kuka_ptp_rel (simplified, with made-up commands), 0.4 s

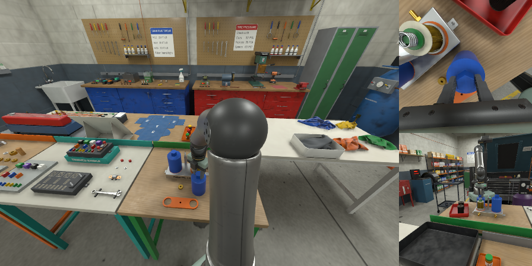R joints 30 10 9 124 -2 46 -129, 401 -149 134, 0 0 -100, -95 -32 0, 36. Torso joints 513. Base. Camera 7 101 695, 70 -46 -55, -54 -84 0

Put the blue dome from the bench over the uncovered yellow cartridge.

PTP_REL {A1 0.03, A2 0.09, A3 0.00, A4 -0.12, A5 0.04, A6 0.21, A7 -0.05}
GRIP(0.0)
